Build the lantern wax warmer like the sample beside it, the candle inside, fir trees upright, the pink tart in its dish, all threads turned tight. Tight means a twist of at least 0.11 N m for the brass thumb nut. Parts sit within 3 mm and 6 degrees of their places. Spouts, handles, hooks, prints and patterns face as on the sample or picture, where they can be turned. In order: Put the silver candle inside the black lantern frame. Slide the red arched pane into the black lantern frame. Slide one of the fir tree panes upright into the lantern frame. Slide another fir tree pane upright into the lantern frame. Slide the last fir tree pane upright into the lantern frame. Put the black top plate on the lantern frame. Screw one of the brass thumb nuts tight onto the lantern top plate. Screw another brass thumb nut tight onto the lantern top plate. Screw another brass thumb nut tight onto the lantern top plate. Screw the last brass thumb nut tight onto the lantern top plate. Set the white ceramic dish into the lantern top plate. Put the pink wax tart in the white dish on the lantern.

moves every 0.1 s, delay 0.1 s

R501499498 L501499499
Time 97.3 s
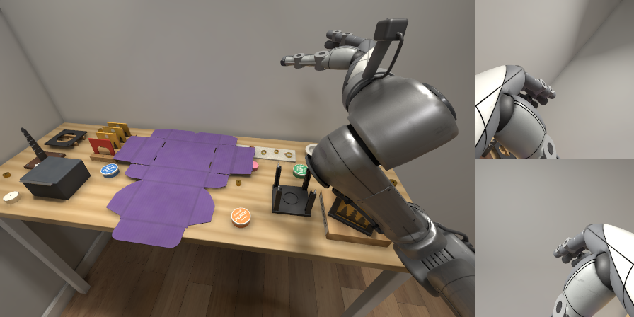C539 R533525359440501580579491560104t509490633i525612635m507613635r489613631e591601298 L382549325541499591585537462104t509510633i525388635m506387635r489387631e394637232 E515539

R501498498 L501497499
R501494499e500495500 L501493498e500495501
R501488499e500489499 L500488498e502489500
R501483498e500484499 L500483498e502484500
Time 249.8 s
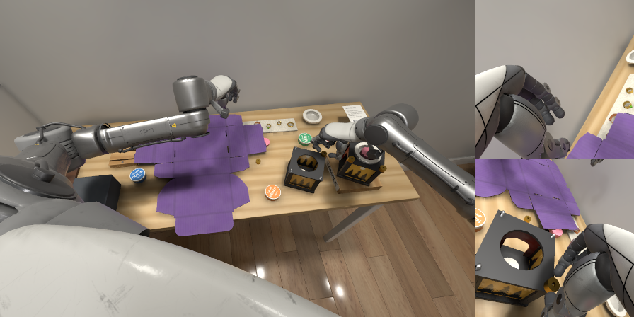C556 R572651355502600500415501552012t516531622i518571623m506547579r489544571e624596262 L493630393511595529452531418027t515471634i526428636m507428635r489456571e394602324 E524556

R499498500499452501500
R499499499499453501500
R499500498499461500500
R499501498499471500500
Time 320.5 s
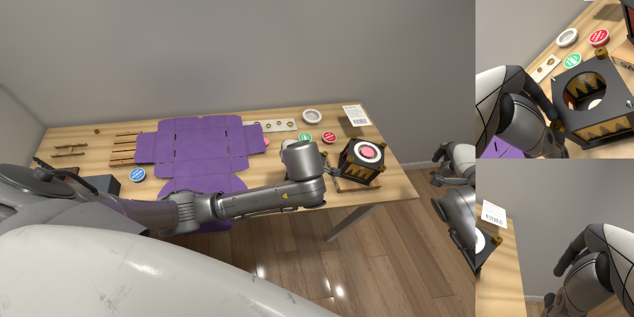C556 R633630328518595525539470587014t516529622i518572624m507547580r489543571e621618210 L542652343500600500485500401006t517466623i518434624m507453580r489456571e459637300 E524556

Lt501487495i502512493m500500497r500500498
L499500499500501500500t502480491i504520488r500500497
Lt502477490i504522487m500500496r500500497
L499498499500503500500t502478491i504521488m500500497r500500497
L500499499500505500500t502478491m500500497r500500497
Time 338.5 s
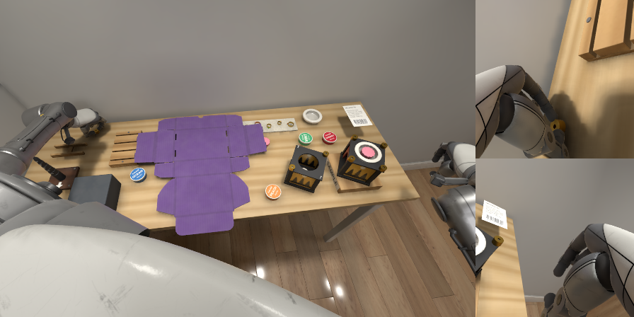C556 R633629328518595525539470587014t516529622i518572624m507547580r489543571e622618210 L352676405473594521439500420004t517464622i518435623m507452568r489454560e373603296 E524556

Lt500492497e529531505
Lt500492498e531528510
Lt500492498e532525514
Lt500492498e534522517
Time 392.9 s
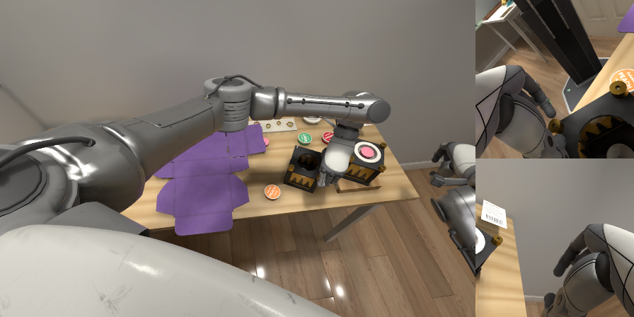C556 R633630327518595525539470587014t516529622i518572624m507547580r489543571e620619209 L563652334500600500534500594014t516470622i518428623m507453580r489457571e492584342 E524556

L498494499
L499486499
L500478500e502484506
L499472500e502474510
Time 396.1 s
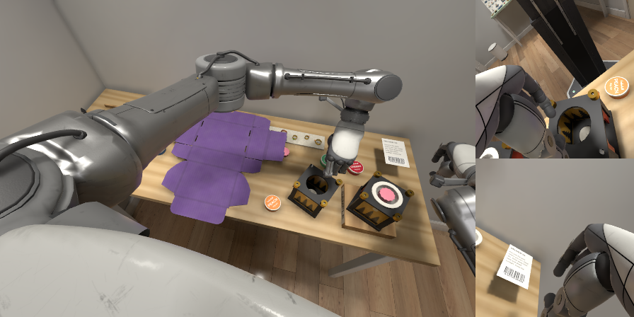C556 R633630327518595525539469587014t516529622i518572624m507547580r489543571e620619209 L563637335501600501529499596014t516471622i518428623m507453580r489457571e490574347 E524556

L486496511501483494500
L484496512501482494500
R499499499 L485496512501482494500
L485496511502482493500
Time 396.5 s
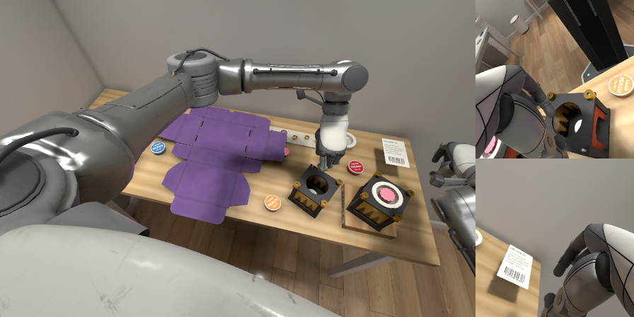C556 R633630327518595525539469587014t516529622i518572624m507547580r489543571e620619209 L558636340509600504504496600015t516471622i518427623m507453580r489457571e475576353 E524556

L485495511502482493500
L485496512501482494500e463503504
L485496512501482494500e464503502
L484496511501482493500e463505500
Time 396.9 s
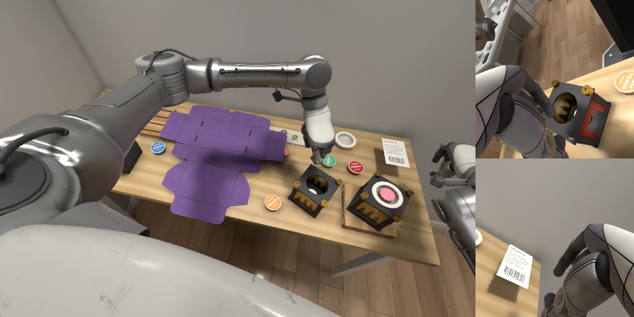C556 R633630327518595525539470587014t516529622i518572624m507547580r489543571e621618209 L552634345516598510476494597015t516471622i518427623m507453580r489457571e457578356 E524556

L481497510501482493500
L477498511501482494500
L472499511502482495500
L467499510502482495500
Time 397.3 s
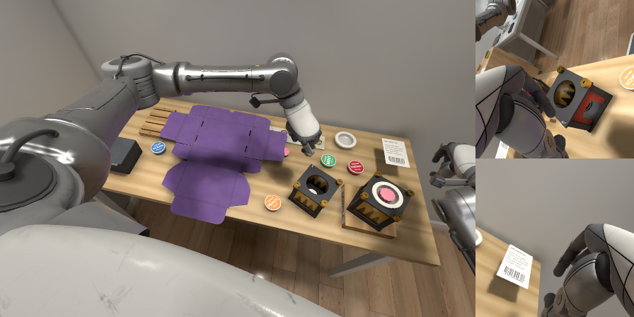C556 R633630327518595525539470587014t516529622i518572624m507547580r489543571e621618209 L544633351521596518449496586015t516471622i518427623m507453580r489457571e439580355 E524556

L463500509501482495500
L456502510501482496500
L451503510501482497500
L448504508501483498500
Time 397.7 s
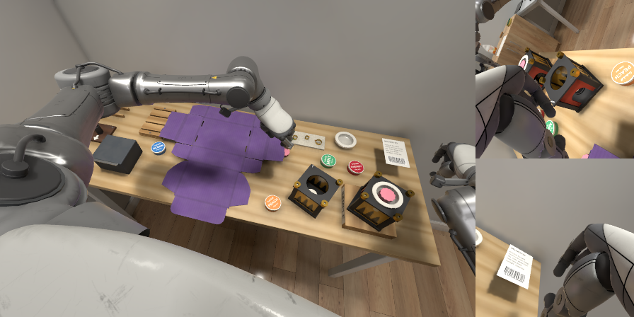C556 R633630327518595525539470587014t516529622i518572624m507547580r489543571e621618209 L527633356521594526427498568015t516471622i518427623m507453580r489457571e417581350 E524556

L447505507501484499500
L446506506500486500500
L446506505500487500500
L446506505500487500500
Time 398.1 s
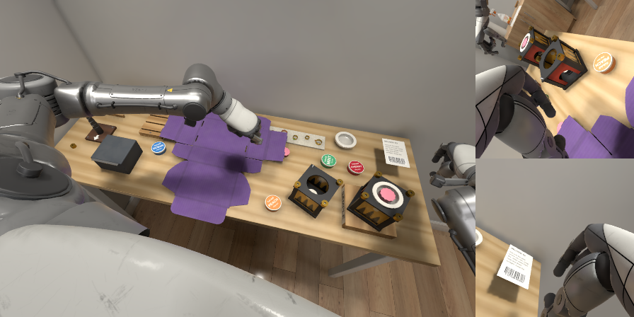C556 R633630327518595525539469587014t516529622i518572624m507547580r489543571e621619209 L501636361516594531412499547015t516471622i518427623m507453580r489457571e389577335 E524556

L446506505500487500500
L446505505500487500500
L447506505500487500500
L447506505500487500500
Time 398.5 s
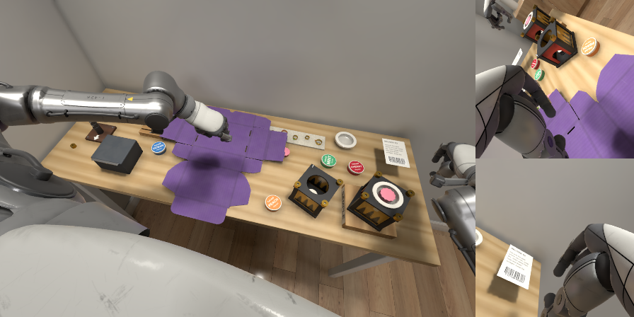C556 R633630327518595525539469587014t516529622i518572624m507547580r489543571e621619209 L480638363511594533405500531015t516471622i518427623m507453580r489457571e375569325 E524556

L447505505500487500500
L446505505501487500500
L451505504501488500500
L470503503500493501500
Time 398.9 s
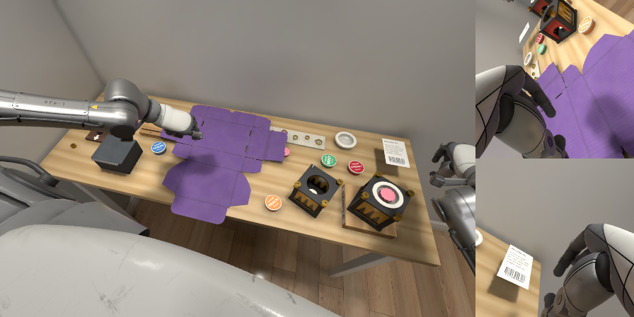C556 R633630328518595525539469587014t516529622i518572624m507547580r489543571e621619209 L456641366505594535401501512015t516471622i518427623m507453580r489457571e364555313 E524556

L490501501500498501500
hold
hold
hold
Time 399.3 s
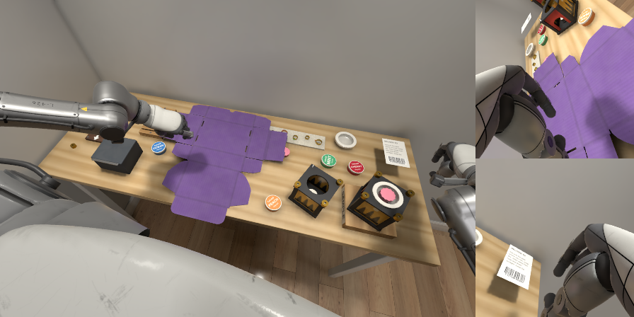C556 R633630328518595525539470587014t516529622i518572624m507547580r489543571e621619209 L451642367503594535400500508015t516471622i518427623m507453580r489457571e362550310 E524556

hold
L501498498
L501498498
L501499498
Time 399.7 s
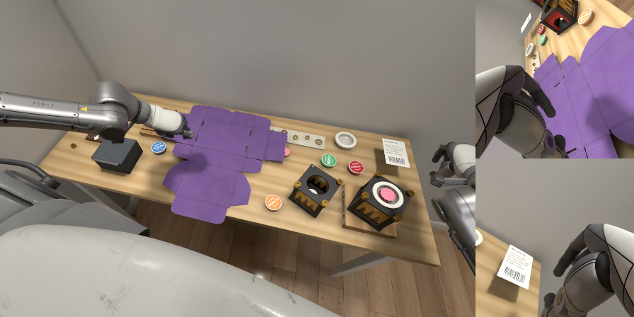C556 R633630328518595525539469587014t516529622i518572624m507547580r489543571e621619209 L451641367503594535400500508015t516471622i518427623m507453580r489457571e362550310 E524556

hold
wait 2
L477501501500494500500
L454504504500489500500
L446505504500487500500
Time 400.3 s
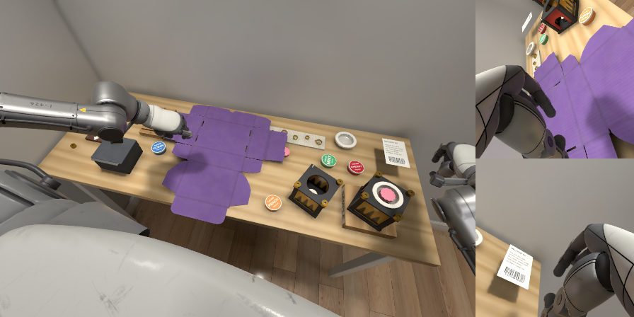C556 R633630327518595525539470587014t516529622i518572624m507547580r489543571e621619209 L447642367501594535400500504015t516471622i518427623m507453580r489457571e361548308 E524556

L446505505501487500500
L446506505501487500500
L446506505500487500500
L447505505500487500500
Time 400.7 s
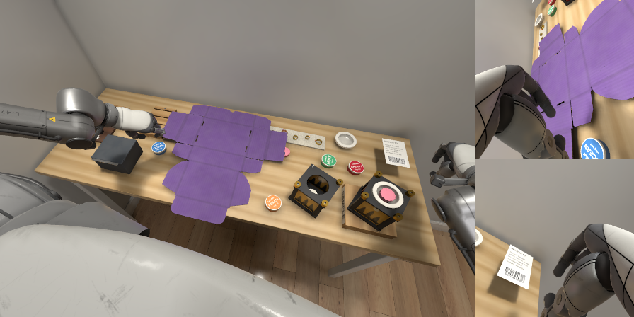C556 R634630328518595525539469587014t516529622i518572624m507547580r489543571e622619210 L423644371495594534401501485015t516471622i518427623m507453580r489457571e358539301 E524556

L447505506501486500500
L446505506501486500500
L446506505500486500500
L447506506499484500500
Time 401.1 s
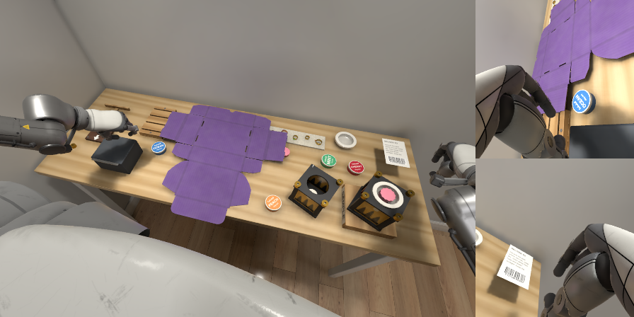C556 R634630328518595525539469587014t516529622i518572624m507547580r489543571e622619210 L397647374489594532407502462015t516471622i518427623m507453580r489457571e356537293 E524556

L448507507499483499500
L450507507499482498500
L453508506499481498500
L457508506498481497500
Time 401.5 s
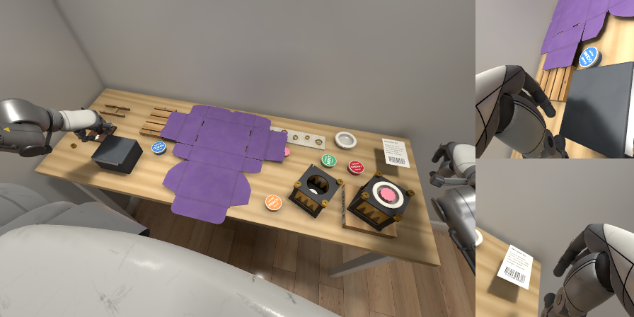C556 R634630328518595525539470587014t516529622i518572624m507547580r489543571e622619210 L376650377485595527418503443015t516471622i518427623m507453580r489457571e355539292 E524556

L462508506498481496500
L467508506498481496500
L471508505497482496500
L474508505497482495500
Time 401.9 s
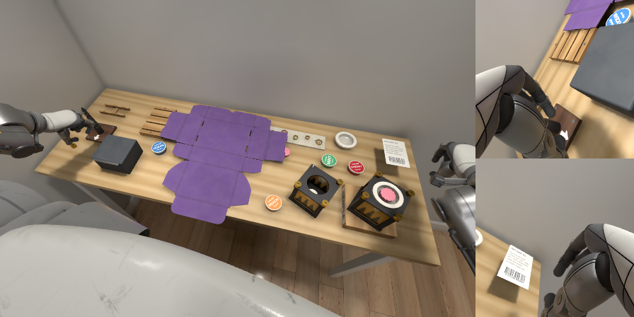C556 R634630328518595525539470587014t516529622i518572624m507547580r489543571e622619210 L359654380484597519438505421015t516471622i518427623m507453580r489457571e354544291 E524556

L476508506497482495500
L477508505497482495500
L478507505498482495500
L478508505498482494500
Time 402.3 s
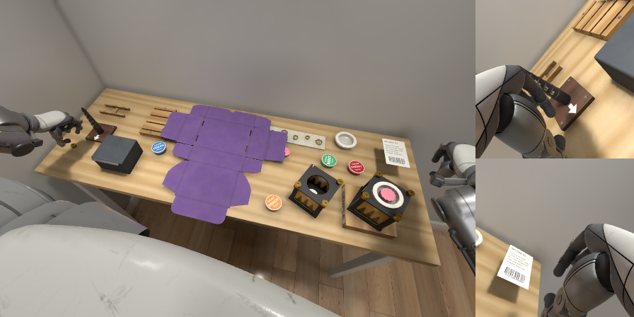C556 R634630328518595525539470587014t516529622i518572624m507547580r489543571e622619210 L348658382488599510462505408015t516471622i518427623m507453580r489457571e355548295 E524556

L477508505497482494500
L477507505497482495500
L479507504497483496500
L483505503498487496500
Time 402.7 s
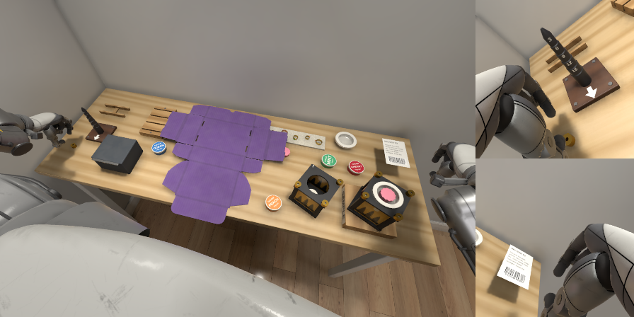C556 R634630328518595525539470587014t516529622i518572624m507547580r489543571e622619209 L337663385497600502493502400015t516471622i518427623m507453580r489457571e358552301 E524556

L488502503499491497500
L494500501499495499500
hold
hold
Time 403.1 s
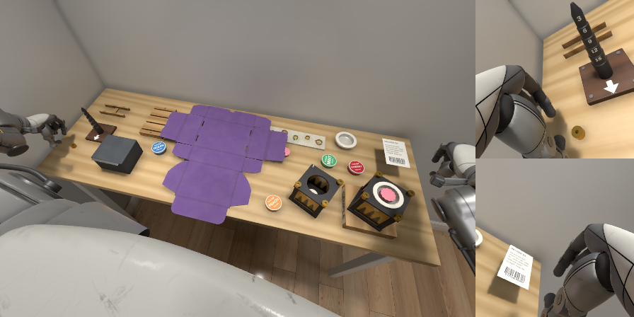C556 R634630328518595525539470587014t516529622i518572624m507547580r489543571e622619209 L333665386501600500505500400015t516471622i518427623m507453580r489457571e360553304 E524556

hold
L505508498
L509517499
L507521499
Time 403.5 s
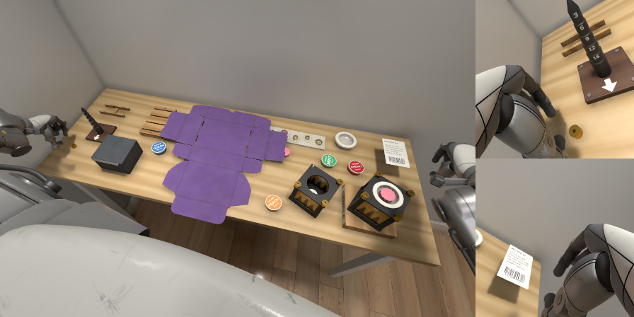C556 R634630328518595525539470587014t516529622i518572624m507547580r489543571e622619209 L334667386500600500504500400015t516471622i518427623m507453580r489457571e360555304 E524556

L503521499
L502517499
L501512499
L501505499
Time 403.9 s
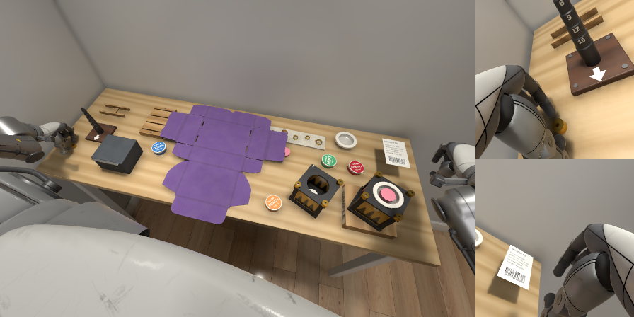C556 R634630328518595525539470587014t516529622i518572624m507547580r489543571e622619209 L335676386500600500505500400015t516471622i518427623m507453580r489457571e361563304 E524556

L501501498
hold
hold
Lt500499500i500501500
L501499498t501496500i500505500
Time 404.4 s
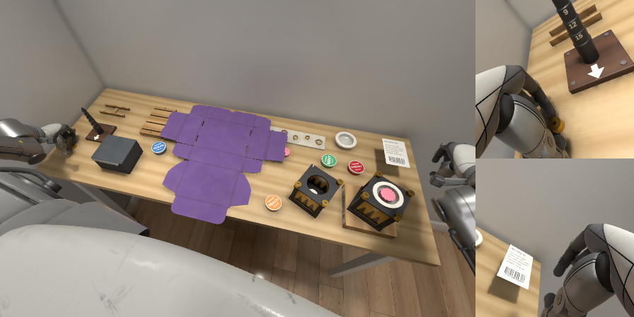C556 R634630328518595525539470587014t516529622i518572624m507547580r489543571e622619209 L335677386500600500504500400015t516471622i518427623m507453580r489457571e361565304 E524556

hold
Lt501496500
Lt501496500i501504500
Lt501496500i501504500
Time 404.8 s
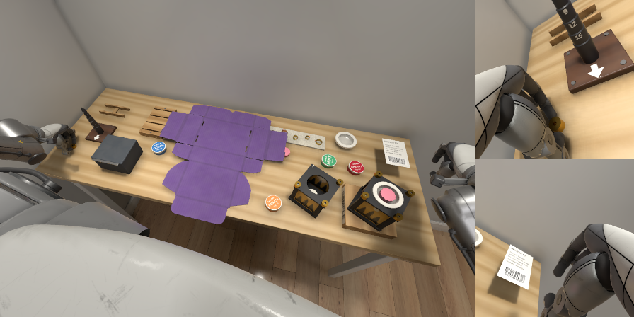C556 R634630328518595525539470587014t516529622i518572624m507547580r489543571e622619209 L335677386500600500505500400009t517467622i518431623m507453580r489457571e361565304 E524556

Lt501496500i501504500
Lt500499500i499500500
Lt500497499i500503499m500500499r500500499
Lt501494498i501506497m500500496r500500497
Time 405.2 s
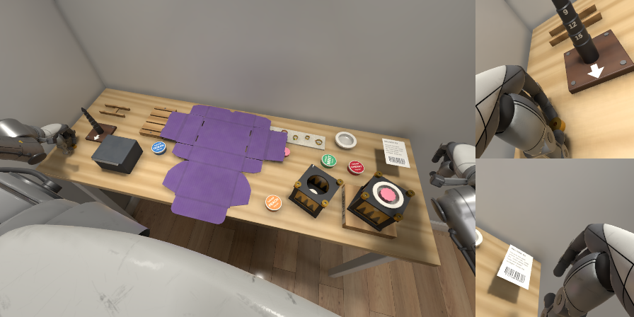C556 R634630328518595525539470587014t516529622i518572624m507547580r489543571e622619209 L335677386500600500505500400005t517465622i518433624m507453580r489457571e361565304 E524556

Lt501492497i502508496
Lt500492498m500500496r500500497
L501498499t500492498m500500497r500500497
L502497499t500492498m500500497r500500497
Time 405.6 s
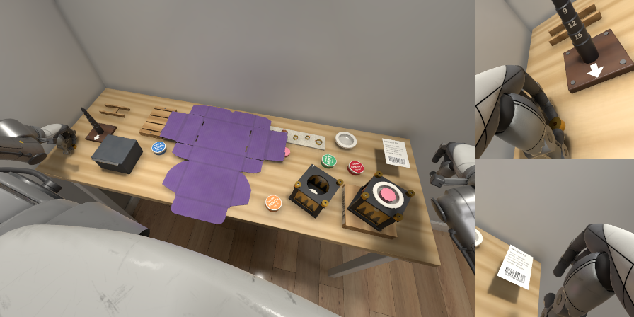C556 R634630328518595525539470587014t516529622i518572624m507547580r489543571e622619209 L335677386500600500505500400004t517464622i519435622m507453576r489457568e361565304 E524556

Lt500492498i500507498m500500497r500500497
Lt500492498m500500497r500499497
hold
Lt500493498i501508497m500500497r500499497
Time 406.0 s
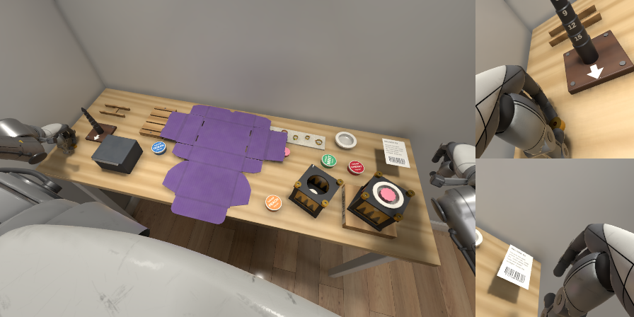C556 R634630328518595525539470587014t516529622i518572624m507547580r489543571e622619209 L335677386500600500505500400003t517463622i518434623m507453572r489456564e361565304 E524556

L501492498
L502479498501500501500
L507477497t500493497m500499498r500499498
L510481496502501501500
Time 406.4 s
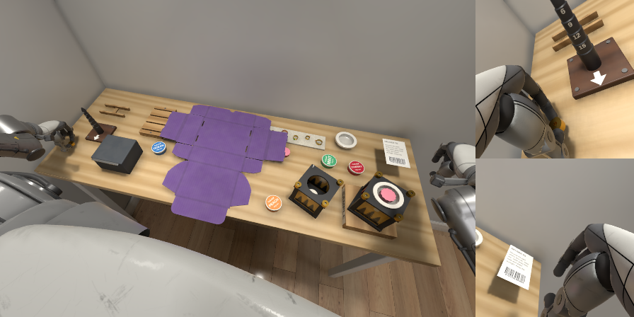C556 R634630327518595525539470587014t516529622i518572624m507547580r489543571e622619209 L336672386499600501505501400003t517463622i518434623m507453569r489455562e359563301 E524556

L510484496503501502500
L508484496504501503500
L508486497504501503500
L509487498504501502500t500493498m500499500r500499500
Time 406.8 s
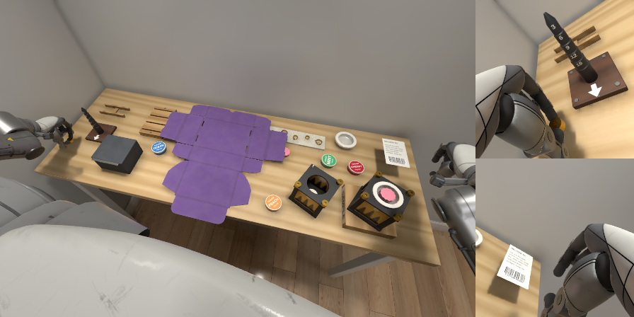C556 R634630328518595525539469587014t516529622i518572624m507547580r489543571e622619210 L340665385495600505503505400004t517463622i518434623m507452568r489455560e354566285 E524556

L510487498504500502500t500493498
L515485496505501503500t500493498
L528476493508503506500t500493498
L540469491511503507500t500493498
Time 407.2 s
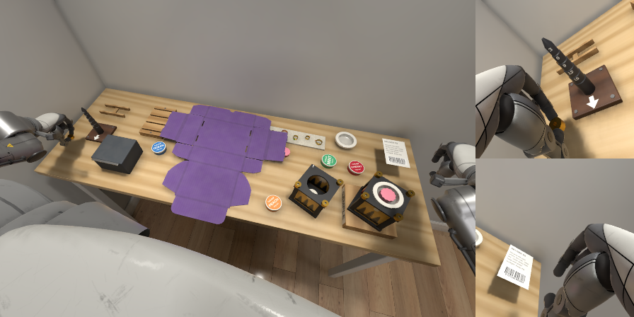C556 R634630328518595525539470587014t516529622i518572624m507547580r489543571e622619209 L345659384491599511501511401004t517463622i518434623m507451568r489454560e353570277 E524556

L547471491510503506500t500493498
L552478492508503504500t500493498
L555485494505503501500t500493498
L556489494504503499500t500493498
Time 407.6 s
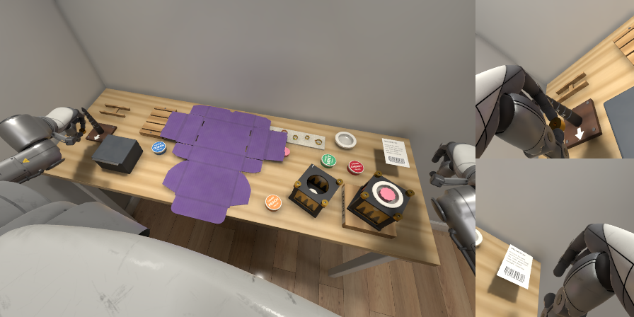C556 R634630328518595525539469587014t516529622i518572624m507547580r489543571e622619210 L365648381483595525496525403004t517464622i518435623m507451568r489454560e355584261 E524556

L556492494502502498500t500493498
L555494494501502497500t500493498e508518503
L556496494501502496500t500493498e509517507
L555497494500502496500t500493498
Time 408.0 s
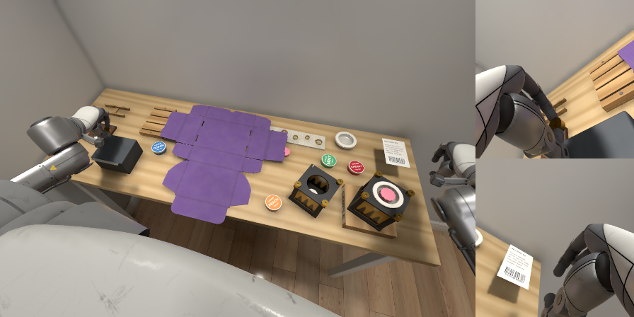C556 R634630328518595525539470587014t516529622i518572624m507547580r489543571e622618210 L390645378487595528493528404004t517464622i518435623m507451568r489454560e359593259 E524556

L555497494500502496500t500492498
L555498494500502496500t500492498
L555498494499502496500t500492497
L554497494499502496500t500492497e517522519
